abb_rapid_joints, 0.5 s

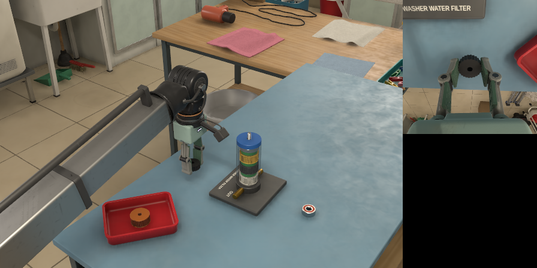R joints -1 101 233 233 0 -101 -93, 960 24 62, 0 0 -100, -100 -9 0, 36. Torso joints 449. Base. Camera 219 -646 788, 64 55 -54, 63 -77 -4
MoveAbsJ [-1.5,100.6,233.1,233.0,0.1,-100.5,-93.4], vmax, fine, tool0;
g_MoveTo 36.3;
Set_torso [449.0];
Set_base [0.0,0.0,0.0];

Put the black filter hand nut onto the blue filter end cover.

MoveAbsJ [1.4,105.3,252.2,252.0,0.1,-105.2,-120.9], vmax, fine, tool0;
g_MoveTo 27.7;
Set_base [0.0,0.1,0.0];
